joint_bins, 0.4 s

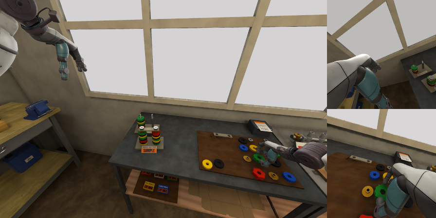R joints 88 79 -97 98 63 -28 55, 680 -511 47, 8 28 -96, 97 -25 1, 29, tips 24 24 136, 24 91 136, 9 56 79. L joints 93 63 -36 102 66 -104 34, 668 460 531, 0 0 -100, -99 -17 0, 119, tips 22 14 152, 30 -130 154, 6 -130 154. Torso joints 524. Base. Camera 171 8 662, 85 9 -52, 10 -99 0

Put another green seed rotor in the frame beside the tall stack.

134 109 135 137 118 107 142 29 128 128 128 128 128 128 128 128 128 129 128 128 129 128 127 128 255 128 128 128 128 128 128 128 128 128 128 128 128 128
